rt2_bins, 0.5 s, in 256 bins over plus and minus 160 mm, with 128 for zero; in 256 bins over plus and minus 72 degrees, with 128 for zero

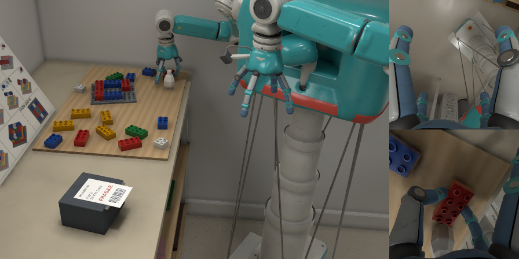R -99 -603 837, -15 -1 -99, -12 99 1, 26, tips 0 -19 122, 92 0 113, 0 21 122, -92 0 112. L 354 -7 1090, 0 0 -100, 0 -100 0, 126, tips 0 73 123, 73 0 123, 0 -73 123, -73 0 123. Base. Camera 1184 359 1541, -72 -47 -51, -56 83 4

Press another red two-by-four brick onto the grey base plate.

0 176 120 177 128 128 139 233 128 129 127 122 128 132 128 128 128 134 128 132 128 128 128 128 128 128 0 128 128 128 128 128 128 128 128 128 128 128 128 128 128 128
